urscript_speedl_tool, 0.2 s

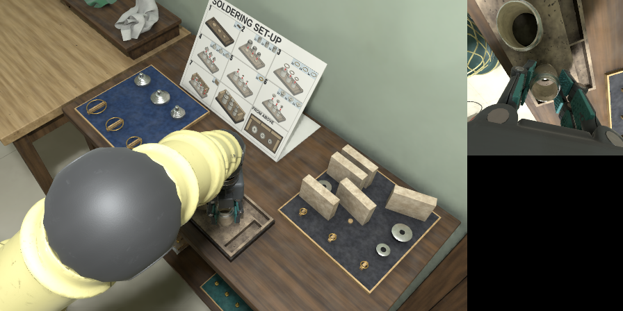R -17 905 526, 0 100 0, 100 0 9, 42. Camera 977, 0 79 61, 100 0 0

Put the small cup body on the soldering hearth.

speedl(in_tool([0.000, -0.002, 0.016, 0.00, 0.00, 0.00]), a=5)
rq_move(168)
